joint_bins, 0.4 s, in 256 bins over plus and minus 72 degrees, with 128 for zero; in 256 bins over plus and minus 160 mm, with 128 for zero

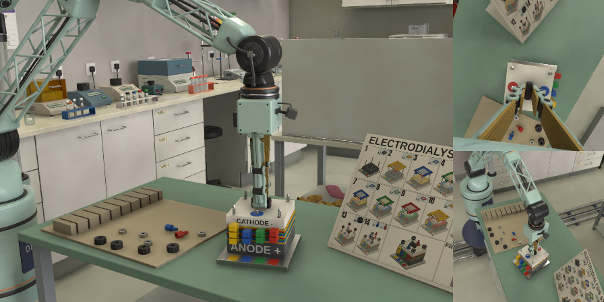R joints 16 41 78 0 60 -8, 890 -244 988, 0 0 -100, -14 -99 0, 17. Torso joints 36. Base. Camera 1005 -1465 1397, -15 96 -23, 99 15 -3

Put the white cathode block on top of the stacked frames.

128 128 128 128 128 128 43 128 128 128 128
